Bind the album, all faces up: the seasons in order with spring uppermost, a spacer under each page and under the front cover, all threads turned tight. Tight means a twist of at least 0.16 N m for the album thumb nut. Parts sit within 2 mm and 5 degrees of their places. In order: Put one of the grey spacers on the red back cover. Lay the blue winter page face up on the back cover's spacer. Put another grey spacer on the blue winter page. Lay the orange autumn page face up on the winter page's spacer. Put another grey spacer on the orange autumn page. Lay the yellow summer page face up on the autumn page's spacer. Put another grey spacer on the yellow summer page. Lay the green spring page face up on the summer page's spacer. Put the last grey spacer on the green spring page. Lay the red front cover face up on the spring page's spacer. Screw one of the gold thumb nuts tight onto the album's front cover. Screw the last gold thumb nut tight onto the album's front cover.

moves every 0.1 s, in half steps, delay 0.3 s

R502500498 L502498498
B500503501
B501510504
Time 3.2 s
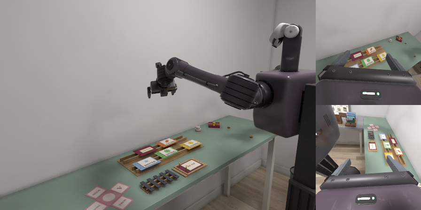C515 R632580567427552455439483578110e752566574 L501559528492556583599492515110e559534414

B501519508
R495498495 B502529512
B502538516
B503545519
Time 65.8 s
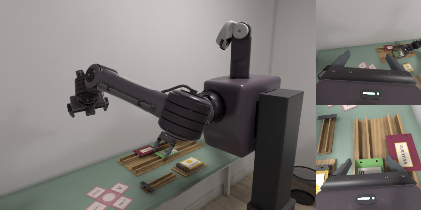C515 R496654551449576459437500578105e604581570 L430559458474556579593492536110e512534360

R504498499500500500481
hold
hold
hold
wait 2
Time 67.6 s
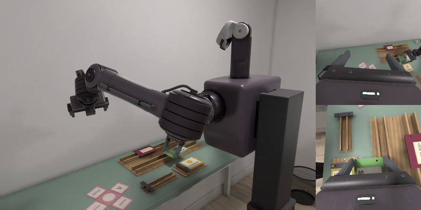C515 R514648532456583465437499578089e617579572 L430559458474556579593492536110e512534360

R534512468503500494500
R517510485
R505506495
hold
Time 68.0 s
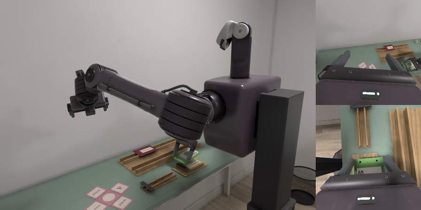C515 R526649518462587470437500578089e619581571 L430559458474556579593492536110e512534360

hold
hold
hold
R502504500
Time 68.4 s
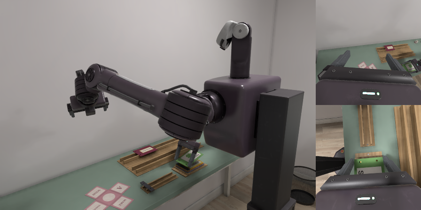C515 R526650517463588470437500578089e618581571 L429559458474556579593492536110e512534360

R502508500502500498500
R502510498
R502508498
R502508498
R502512500
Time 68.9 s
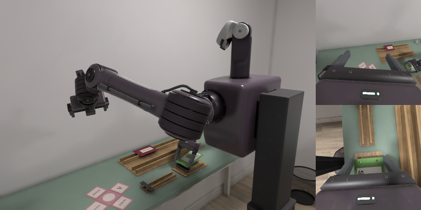C515 R526652517464588471437500578089e618582571 L430559458474556579593492536110e512534360

R504514501
R500498500500500500500
hold
hold
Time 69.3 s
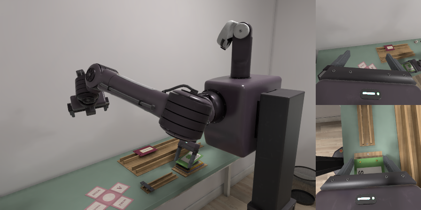C515 R527654517464588471437500578089e618582571 L430559458474556579593492536110e512534360

hold
hold
hold
R502498498
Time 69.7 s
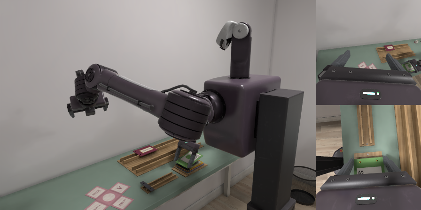C515 R526652517463588471437499578089e618582571 L430559458474556579593492536110e512534360

R504492499498500500500
R504490499
R504496501498500500500
R504502499
R504506499
